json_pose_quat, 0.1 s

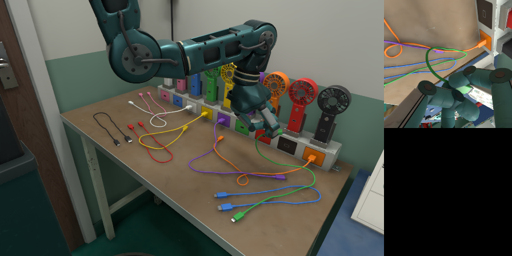R 401 -215 114, 21 -49 -84, 47 -71 53, 15, tips 0 30 105, 9 5 134, -7 4 134. Base. Camera -111 -419 439, 64 58 -50, 68 -73 1
{"arm": {"position": [0.401, -0.215, 0.114], "rotation": [0.277, 0.923, 0.264, 0.037], "gripper": 0.015, "thumb": [0.000, 0.030, 0.105], "index": [0.009, 0.005, 0.134], "middle": [-0.007, 0.004, 0.134]}, "base": [0.000, 0.000, 0.000]}

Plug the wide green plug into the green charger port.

{"arm": {"position": [0.415, -0.186, 0.108], "rotation": [0.257, 0.893, 0.365, 0.062], "gripper": 0.000, "index": [0.000, 0.000, 0.125], "middle": [0.004, -0.002, 0.124]}}
